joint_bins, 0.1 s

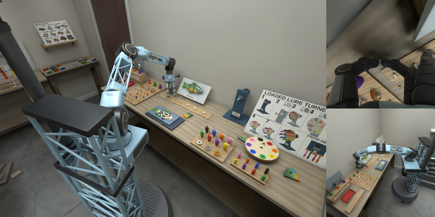R joints -26 67 -46 68 48 64 128, 904 47 21, 0 0 -100, -87 -49 0, 4, tips 0 -16 158, 30 116 164, 0 11 160, -30 118 163. Torso joints 525. Base. Camera -332 -458 773, 73 35 -59, 40 -92 -4

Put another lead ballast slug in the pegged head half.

125 120 128 143 127 123 121 1 128 128 128 128 128 128 128 128 128 128 128 128 128 128 128 128
